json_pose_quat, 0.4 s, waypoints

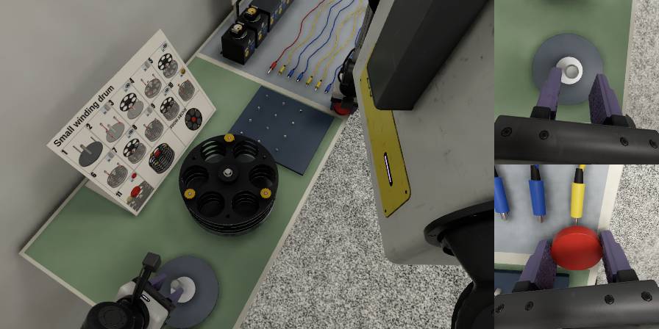R -53 -444 18, -3 -13 -99, -97 25 0, 54. L 414 146 166, -33 -47 -82, -82 57 0, 36. Base. Camera 243 225 880, 1 -46 -89, -100 -1 -1
{"right": {"position": [-0.053, -0.444, 0.018], "rotation": [0.053, 0.611, -0.789, 0.039], "gripper": 0.054}, "left": {"position": [0.414, 0.146, 0.166], "rotation": [0.267, 0.441, -0.845, 0.141], "gripper": 0.036}, "base": [0.000, 0.000, 0.000]}

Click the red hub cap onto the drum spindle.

{"right": {"position": [-0.052, -0.443, 0.041], "gripper": 0.045}, "left": {"position": [0.413, 0.145, 0.166]}}
